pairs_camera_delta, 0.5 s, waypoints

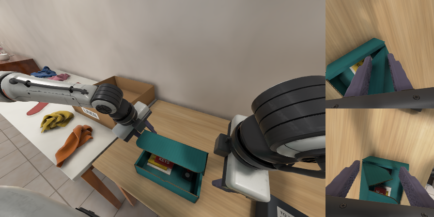R 163 162 308, 13 59 80, -40 77 -50, 85. L -54 120 472, 33 56 76, 60 -75 29, 35. Base. Camera 510, 0 -79 -61

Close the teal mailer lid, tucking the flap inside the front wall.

R: position x=-30 y=-70 z=+9 rotation rx=-18.7 ry=-5.4 rz=+6.6 grip=+12 | L: position x=-1 y=+3 z=+2 rotation rx=-0.5 ry=-0.3 rz=+0.4 grip=-2 | base forward=+0 left=+0 turn_left=+0.0
